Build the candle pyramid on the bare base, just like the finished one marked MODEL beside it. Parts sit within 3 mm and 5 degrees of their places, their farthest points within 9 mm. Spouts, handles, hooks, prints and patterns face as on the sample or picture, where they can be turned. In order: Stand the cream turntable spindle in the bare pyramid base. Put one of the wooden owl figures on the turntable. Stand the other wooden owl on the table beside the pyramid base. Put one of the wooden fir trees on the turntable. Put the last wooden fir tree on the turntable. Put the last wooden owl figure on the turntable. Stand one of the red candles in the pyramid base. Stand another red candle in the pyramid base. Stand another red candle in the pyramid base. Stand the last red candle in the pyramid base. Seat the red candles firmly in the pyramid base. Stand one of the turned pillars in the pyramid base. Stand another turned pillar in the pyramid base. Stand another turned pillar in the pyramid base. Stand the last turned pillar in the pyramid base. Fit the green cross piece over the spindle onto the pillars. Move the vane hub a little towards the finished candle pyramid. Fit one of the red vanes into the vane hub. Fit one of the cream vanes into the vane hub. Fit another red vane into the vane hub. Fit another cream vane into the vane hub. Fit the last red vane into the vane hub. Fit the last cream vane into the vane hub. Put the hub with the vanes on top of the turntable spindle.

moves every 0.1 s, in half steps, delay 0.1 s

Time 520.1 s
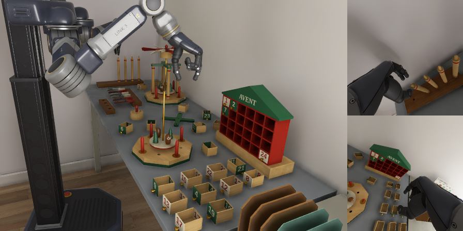C522 R512550459500600500598500518022t515521624i515573626m507543574r490540566l479539559e430546431 L397582763500600500541500409033t515477624i524429626m506429625r490460566l479461560e365548675

hold
hold
hold
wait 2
L498498496
hold
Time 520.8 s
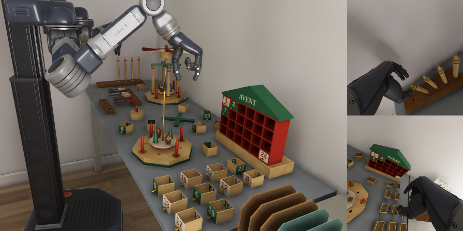C522 R512550459500600500598500518022t515521624i515573626m507543574r490540566l479539559e430546431 L397582763500600500542500409033t515477624i524429626m506429625r490460566l479461560e365548675

L498498498
hold
hold
L498518498t500499500i500503499e496504498
L498538498t501494499i500505499m500503499r500500499l500500499
L498546498t500499500i500502500m500501500r499500500l501500500
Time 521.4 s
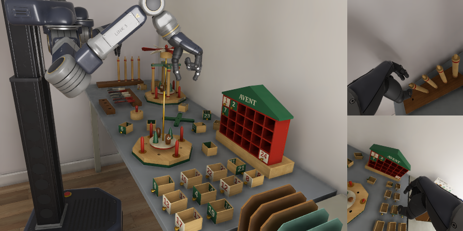C522 R512550459500600500598500518022t515521624i515573626m507543574r490540566l479539559e430546431 L397585763500600500542500409032t515476624i524431625m506429625r490460566l479461560e365549674

L498544500t500496500i500502500m500502500r500500499l500500499
L498538500t500500501i500500501m500502501r500500501l500500501
L500530498t500498500i500502500m500501500r500500499l500501500
L498518498t500498500i500503500m500502500r500500501l500500501
L498508498t500495500i500506500m500505500
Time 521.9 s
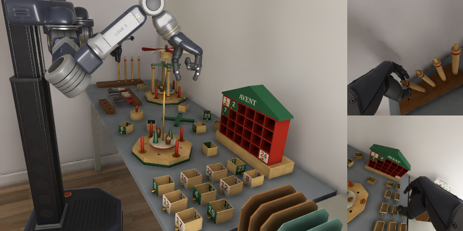C522 R512550459500600500598500518022t515521624i515573626m507543574r490540566l479539559e430546431 L398595763500600500542500409025t515473624i524434626m506432625r490460566l479461560e365554673

Li500506500
Lt500496500i500506500m500505500
Lt500496500i500506500m500505500
Lt500496500i500506500m500505500
Lt500501500i500507500m500505500
